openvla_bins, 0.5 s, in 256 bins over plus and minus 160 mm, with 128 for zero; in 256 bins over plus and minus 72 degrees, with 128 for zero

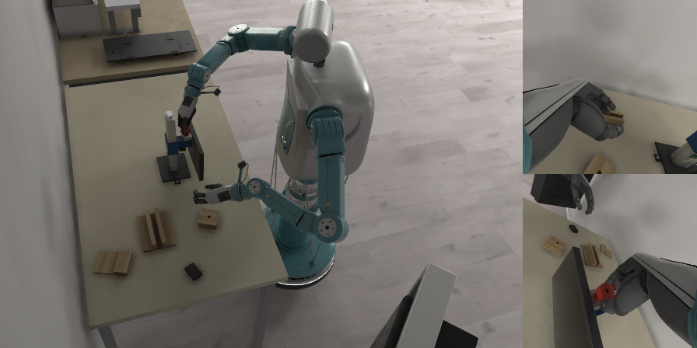R -295 -176 1926, -15 74 66, -40 56 -72, 16, tips 7 25 124, 17 67 125, 7 45 63. L -207 58 1731, -59 -14 80, 75 -46 48, 30, tips 16 -24 124, 21 -70 125, 4 -69 125. Base. Camera 1596, 9 -64 -76

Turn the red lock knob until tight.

127 128 128 131 107 103 66 132 123 129 127 135 128 128 128 134 128 128 128 128 128 128 81 128 128 128 128 128 128 128 128 128 128 128 128
